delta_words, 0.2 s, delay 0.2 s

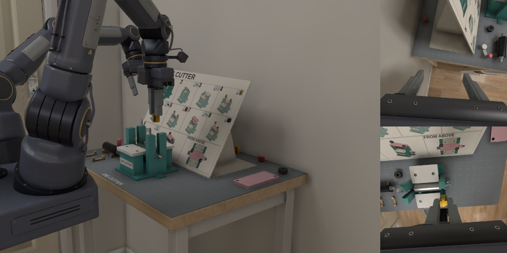R -93 233 1159, 0 100 0, 63 0 -78, 15. L -170 248 1617, 29 91 -31, -73 0 -68, 79. Base. Camera 422, 0 23 97, 100 -1 0

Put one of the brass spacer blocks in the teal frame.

R left 1 down 29 away 1 tipaway 0 close 14 L right 0 B500500500
